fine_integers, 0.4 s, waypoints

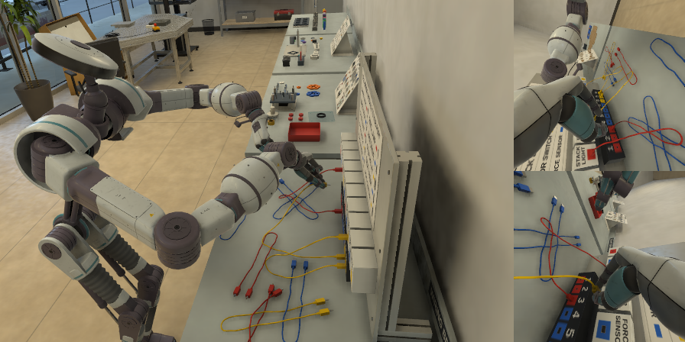R 844 92 1035, 64 1 -77, 5 100 6, 1, tips 21 43 153, 24 73 155, 9 56 79. L 685 197 1078, 64 -5 -77, 0 100 -6, 9, tips 21 -37 153, 23 -78 155, 9 -54 93. Base. Camera 837 -1181 1830, -15 85 -50, 99 14 -6
84431,9182,103451,871,24417,509,83,2073,4317,15318,2409,7325,15509,904,5555,7872,68450,19666,107755,-287,24467,-768,851,2126,-3741,15324,2335,-7848,15452,874,-5416,9302,0,0,0

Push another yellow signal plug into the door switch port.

87003,11468,104045,462,24440,650,0,2273,5568,14964,2612,6117,15056,904,5474,7930,68446,19632,107765,-283,24467,-777,791,2143,-3750,15325,2392,-7785,15445,871,-5373,9265,-1,0,0
